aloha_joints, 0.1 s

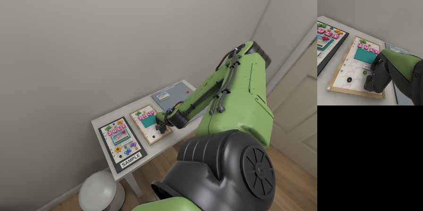R joints -57 97 128 -50 128, 342 -370 5, 5 14 -99, 85 -52 -3, 12, tips 17 28 106, 17 66 108, 7 43 74, -10 40 66. Torso joints 679. Base. Head -51 48. Camera 99 -62 625, 42 -52 -75, -78 -63 0
[-1.001, 1.701, 2.236, -0.868, 2.237, 0.12, 0.017, 0.028, 0.106, 0.017, 0.066, 0.108, 0.007, 0.043, 0.074, -0.010, 0.040, 0.066, 0.679, 0.000, 0.000, 0.000, -0.893, 0.841]

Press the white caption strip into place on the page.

[-1.014, 1.724, 2.220, -0.835, 2.260, 0.13, 0.017, 0.028, 0.106, 0.017, 0.066, 0.108, 0.007, 0.044, 0.074, -0.010, 0.040, 0.065, 0.679, 0.000, 0.000, 0.000, -0.891, 0.841]
